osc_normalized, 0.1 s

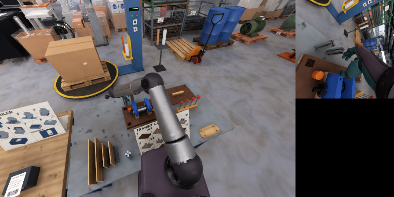R 620 286 987, 0 -39 -92, 100 0 -1, 42, tips 15 18 125, 24 75 125, 7 75 125, -10 41 64, -22 40 58. Base. Camera 19 151 1700, 63 -4 -77, -6 -100 0

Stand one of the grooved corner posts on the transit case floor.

[0.108, -0.012, -0.013, 0.124, 0.010, 0.056, 0.13, 0.000, 0.000, 0.000, 0.000, 0.000, 0.000, 0.000, 0.000, 0.000, 0.000, 0.000, 0.000, 0.000, 0.000, 0.000, 0.000, 0.000, 0.000]
